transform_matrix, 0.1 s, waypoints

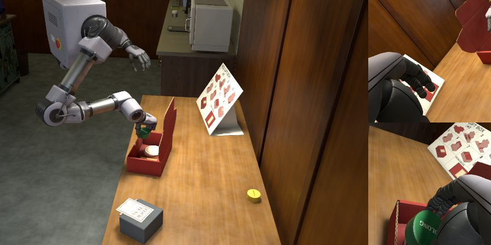R 210 -212 906, 4 19 -98, 93 34 10, 48, tips 15 14 124, 23 77 125, 5 77 126, -12 43 56, -28 40 51. L 400 192 1050, 12 -32 -94, -32 88 -34, 52, tips 15 -13 124, 24 -81 125, 5 -80 126, -14 -81 121, -35 -81 109. Base. Camera -463 -1486 1763, 50 71 -49, 83 -55 5
right matrix: -0.354 0.935 0.036 0.210 0.920 0.341 0.194 -0.212 0.169 0.101 -0.980 0.906; gripper: 0.048; thumb: 0.015 0.014 0.124; index: 0.023 0.077 0.125; middle: 0.005 0.077 0.126; ring: -0.012 0.043 0.056; little: -0.028 0.040 0.051
left matrix: -0.940 -0.322 0.116 0.400 -0.342 0.883 -0.320 0.192 0.001 -0.340 -0.940 1.050; gripper: 0.052; thumb: 0.015 -0.013 0.124; index: 0.024 -0.081 0.125; middle: 0.005 -0.080 0.126; ring: -0.014 -0.081 0.121; little: -0.035 -0.081 0.109
base: 0.000 0.000 0.000

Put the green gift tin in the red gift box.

right matrix: -0.301 0.953 0.014 0.234 0.952 0.300 0.055 -0.228 0.048 0.030 -0.998 0.906; gripper: 0.033; thumb: 0.016 0.029 0.122; index: 0.023 0.071 0.124; middle: 0.005 0.069 0.123; little: -0.027 0.039 0.052
left matrix: -0.940 -0.322 0.116 0.400 -0.342 0.883 -0.321 0.191 0.001 -0.341 -0.940 1.050; gripper: 0.053; little: -0.035 -0.080 0.109
